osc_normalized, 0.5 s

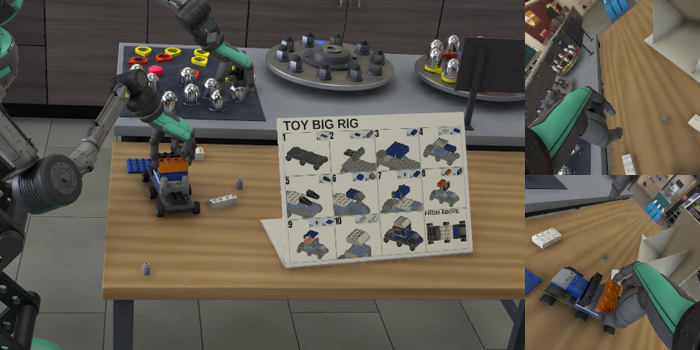R 437 77 98, -1 2 -100, 98 18 0, 39, tips 15 9 124, 17 81 125, 6 45 63, -10 43 56, -22 42 51. L 578 218 197, 0 0 -100, -98 -21 0, 15, tips 15 -26 125, 15 -67 125, 6 -44 75, -10 -40 66, -22 -39 60. Base. Camera 350 -1650 969, 15 88 -46, 99 -12 8

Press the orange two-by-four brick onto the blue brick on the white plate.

[0.005, 0.000, -0.066, -0.006, 0.055, 0.003, 0.50, 0.000, 0.000, 0.000, 0.000, 0.000, 0.000, 0.000, 0.000, 0.000, 0.000, 0.000, 0.000, 0.000, 0.000, 0.000, 0.000, 0.000, 0.000, 0.000, 0.000, 0.000, 0.71, 0.000, 0.000, 0.000, 0.000, 0.000, 0.000, 0.000, 0.000, 0.000, 0.000, 0.000, 0.000, 0.000, 0.000, 0.000, 0.000, 0.000, 0.000]
